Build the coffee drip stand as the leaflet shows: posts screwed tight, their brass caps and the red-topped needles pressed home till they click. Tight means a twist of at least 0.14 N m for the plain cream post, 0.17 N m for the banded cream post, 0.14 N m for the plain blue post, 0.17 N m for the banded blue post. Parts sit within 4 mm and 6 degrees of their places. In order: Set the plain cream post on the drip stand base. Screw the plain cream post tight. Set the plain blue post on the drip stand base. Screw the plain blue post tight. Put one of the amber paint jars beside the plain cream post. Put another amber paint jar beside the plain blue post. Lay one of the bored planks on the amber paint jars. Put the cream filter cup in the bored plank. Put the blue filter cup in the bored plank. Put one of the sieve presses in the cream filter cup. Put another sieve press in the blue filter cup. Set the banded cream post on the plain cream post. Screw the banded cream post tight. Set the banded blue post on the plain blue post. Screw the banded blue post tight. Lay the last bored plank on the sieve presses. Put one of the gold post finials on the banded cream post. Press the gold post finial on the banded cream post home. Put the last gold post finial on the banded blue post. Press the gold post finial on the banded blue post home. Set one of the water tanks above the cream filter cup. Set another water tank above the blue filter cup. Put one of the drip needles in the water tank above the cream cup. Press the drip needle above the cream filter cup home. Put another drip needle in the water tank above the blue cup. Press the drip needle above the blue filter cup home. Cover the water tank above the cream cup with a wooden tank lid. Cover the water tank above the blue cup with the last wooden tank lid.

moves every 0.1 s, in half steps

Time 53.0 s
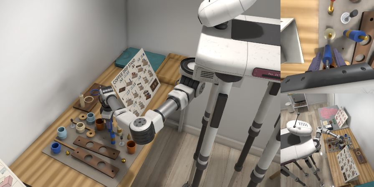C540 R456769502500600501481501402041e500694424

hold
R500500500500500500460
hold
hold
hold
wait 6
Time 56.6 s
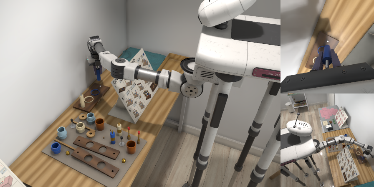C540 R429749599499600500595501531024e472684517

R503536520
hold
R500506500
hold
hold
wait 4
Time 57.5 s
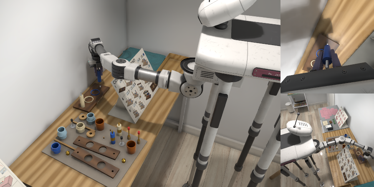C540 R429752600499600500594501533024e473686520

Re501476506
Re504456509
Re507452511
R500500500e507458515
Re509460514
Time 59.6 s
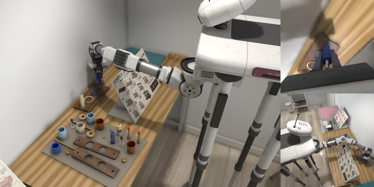C540 R430758600500600500591500541024e476676526

R500528500
R500518500
R500516500
R500510500
hold
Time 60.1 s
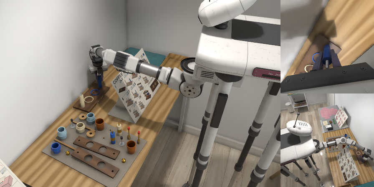C540 R430764600500600500590500543024e476678527

hold
R500504500500522500500
R502504500502548500500
R502504500502582500500
R500504500500604498500
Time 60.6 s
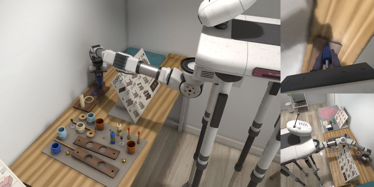C540 R430764600500600500600500505024e475679526

R500504500500618498500
R500504500502620500500e495510497
R500504500502620500500
R500504500501620498500
R500504500501620498500
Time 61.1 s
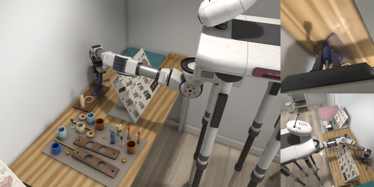C540 R430764600500600500556500417024e475682525

R500504500501620498500
R500504500500620500500
R500504500500620500500
R500504500500620498500
R500504500500616498500
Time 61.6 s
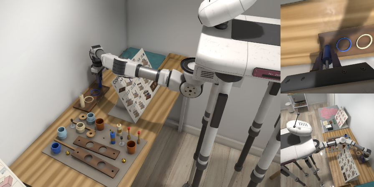C540 R430764600500600500458500409024e474684524

R500502500500598498500
R500500500500574498510e502498501
R500500500500542498509
hold
hold
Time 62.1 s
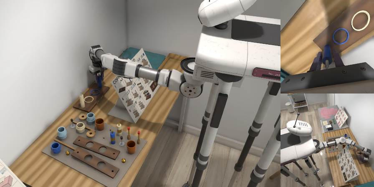C540 R430764600500600500423500436033e474685524

R500500502500496500500
R500500502500476500500
R500500500500452500500
R500500500500420500500
R500500500500398500500
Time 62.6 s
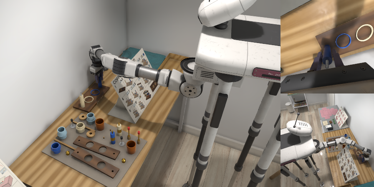C540 R430765600500600500455500411033e474684524

R500500500500386500500
R500500500500382500500
R500500500500380500500
R500498500500382500500
R500500498500382498500
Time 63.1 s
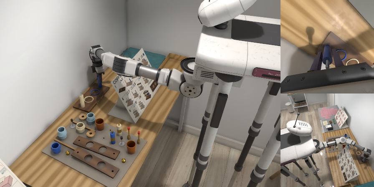C540 R430764600500600501553501415033e474682524

R500500500500382498500e504488507
R500500500498380500500
R500500500498382500500
R502500500500382500500
R500500500500386500500
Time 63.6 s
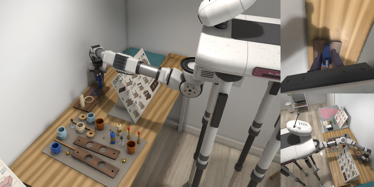C540 R430764600500600501600500502033e475680526

R500500500500404500500
R500500500500428500467
R500500500500460500500
hold
hold
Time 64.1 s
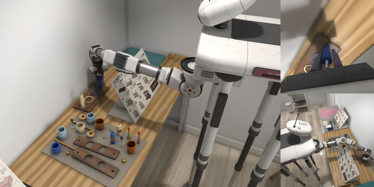C540 R430764600500600501590500543025e475679526

hold
hold
R500500500500504500500
R500502500500524500500
R500502500500548500500
R500502500500580500500
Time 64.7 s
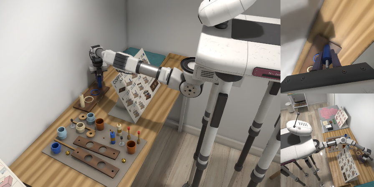C540 R430764600500600500596500528024e475679526

R500502500500602500500e499506496
R500502500500614500500
R500502500500618500500
R500502500502620500500
R500502500502620500500
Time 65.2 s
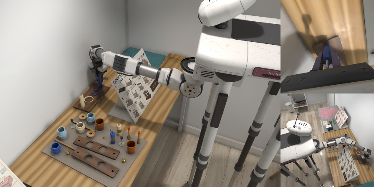C540 R430765600500600500584500446024e475681525

R500502500500618500500
R500502500502618500500
R500502500501618498500
R500502500500618500500e500502500
R500502500502618500500
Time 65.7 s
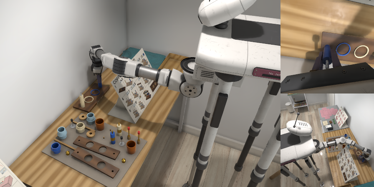C540 R430765600500600500487500401024e474684524

R500502500500616500500
R500500500500596500500
R500500500500572498500
R500500502500540500500
hold
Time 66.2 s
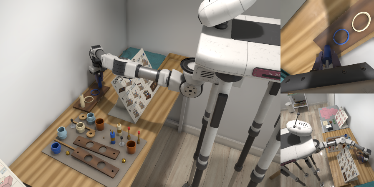C540 R430765600500600500425500434024e474685523

hold
R500500500500500500510
R500500500500500500509
hold
hold
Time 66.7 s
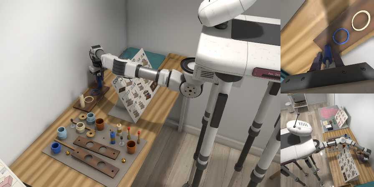C540 R430765600500600500423500436034e474685524

R500500500500496500500
R500500500500476500500
R500500500500452500500
R500500500500420500500
R500500500500398500500
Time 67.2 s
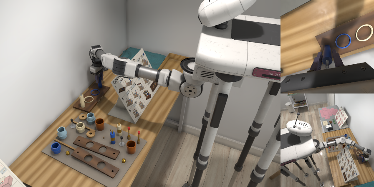C540 R430765600500600500447500415033e474684524

R500500500500384500500
R500500500500382500500
R500500500500382500500
R500498500500382500500e503486503
R500498500500382500500
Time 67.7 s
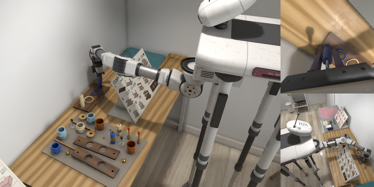C540 R430764600500600500553500415033e474683524

R500500500500380500500
R500502500500380500500
R500500500500382500500
R500500500500382500500
R500500500500386500500e505484511
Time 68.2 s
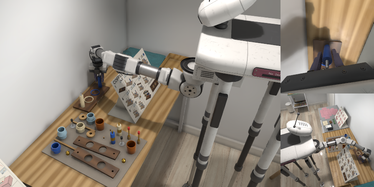C540 R430765600500600500600500502033e475680525

R500500500500404500500
R500498500500430500467
R500500500500460500500
hold
hold
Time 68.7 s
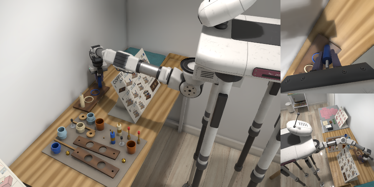C540 R430765600500600500590500544024e476678527

hold
hold
R500500500500504500500
R500502500500524500500
R500502500500548500500
R500502500500580500500
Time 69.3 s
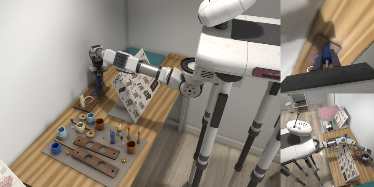C540 R430765600500600500596500529024e476679527

R500502500500604500500
R500502500500616500500
R500502500500618500500
R500502500500618500500
R500502500502618500500
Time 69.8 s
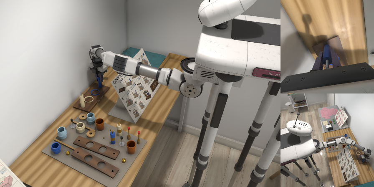C540 R430765600500600500578500438024e475681525

R500502500502620500500
R500502500500620500500
R500502500500618498500
R500502500501618498500e500504500
R500502500502618500500
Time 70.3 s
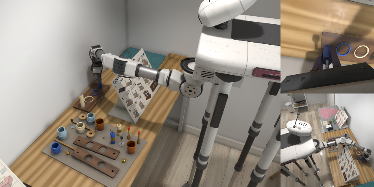C540 R430765600500600500487500401024e474684524

R500502500500616500500
R500502500500596500500
R500500500501570498510
R500500500500538498509
R500500502500516500500
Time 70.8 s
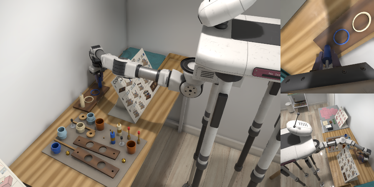C540 R430765600500600500424500435024e474685524

hold
R500500500
hold
R500500500500496500500
R500500500500476500500
R500500500500452500500
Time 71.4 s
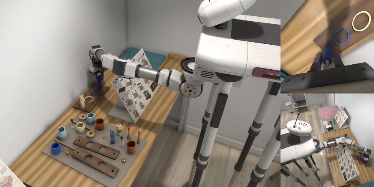C540 R430765600500600500427500432033e474685524

R500500500500420500500
R500500500500396500500
R500500500500384500500
R500500500500382500500
R500500500500382498500
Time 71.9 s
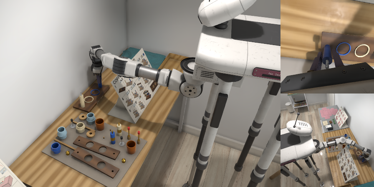C540 R430765600500600500494500400033e474684524

R500500500500382498500
R500498500500382500500e502484508
R500500500498382500500
R500498500498382500500
R500502500500380500500
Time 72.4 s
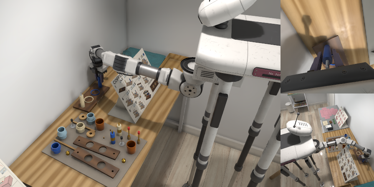C540 R430765600500600500588500452033e475681526

R500500500500380500500
R500500500500386500500
R500500500500406500500
R500500500500430500500
R500500500500460500500
